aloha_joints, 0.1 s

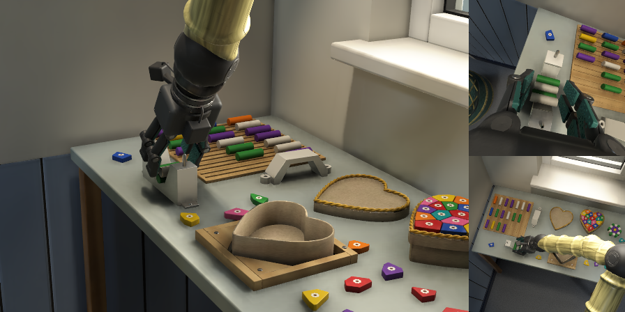R joints 127 31 24 115 -25 -7 126, 711 -108 863, 24 52 -82, 92 -39 2, 58. Torso joints 616. Camera -123 -899 1295, 73 58 -35, 63 -78 1
[2.224, 0.533, 0.418, 2.016, -0.443, -0.129, 2.199, 0.52, 0.616]

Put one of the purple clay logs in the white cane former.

[2.227, 0.534, 0.419, 2.015, -0.440, -0.135, 2.200, 0.58, 0.616]
